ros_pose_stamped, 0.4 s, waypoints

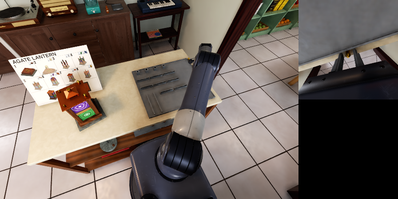R 563 -480 18, -1 -21 -98, 100 -6 0, 32. Base. Camera 8 129 757, 52 -18 -84, -33 -94 0
pose: {position: {x: 0.5631, y: -0.4800, z: 0.0184}, orientation: {x: 0.723, y: 0.682, z: -0.077, w: 0.072}}
gripper: {position: 0.0320}
base: {forward: 0.0000, left: 0.0000, turn_left: 0.000}

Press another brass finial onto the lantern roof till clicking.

pose: {position: {x: 0.5632, y: -0.4800, z: 0.0183}, orientation: {x: 0.724, y: 0.682, z: -0.074, w: 0.076}}
gripper: {position: 0.0000}
base: {forward: 0.0000, left: 0.0001, turn_left: 0.000}
